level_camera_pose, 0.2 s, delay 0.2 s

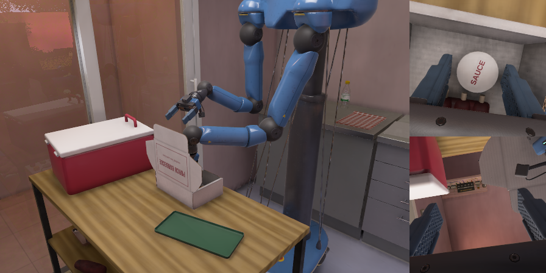R -136 436 1345, -57 42 -70, 77 0 -63, 94. L -112 639 1181, -25 93 27, 73 0 68, 62. Base. Camera 674, -1 36 93, 100 2 0
R466609586443542430577500437094 L472660545475593527573500568062 B500500500

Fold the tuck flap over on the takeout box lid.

R465605576440540431576500435056 L477647541477596519587511549026
